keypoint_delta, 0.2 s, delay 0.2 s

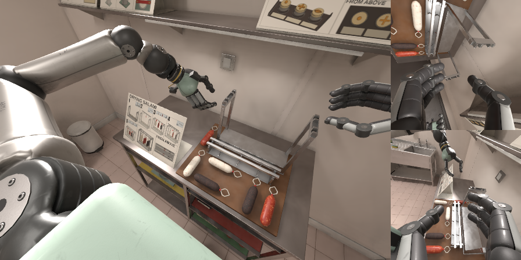R 330 216 270, -71 42 57, 51 -25 82, 46, tips 0 -33 145, 23 31 146, 0 31 146, -23 31 146. L 55 319 480, 73 66 17, 19 -44 88, 46, tips 0 33 145, 23 -31 147, 0 -31 147, -23 -31 147. Base. Camera 1589, 0 72 69, 100 0 0

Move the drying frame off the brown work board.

R500500499498501497503499505t500500500i500500500m500500500r500500500 L565521498443555506478516482t500500500i500500500m500500500r500500500 B500500500
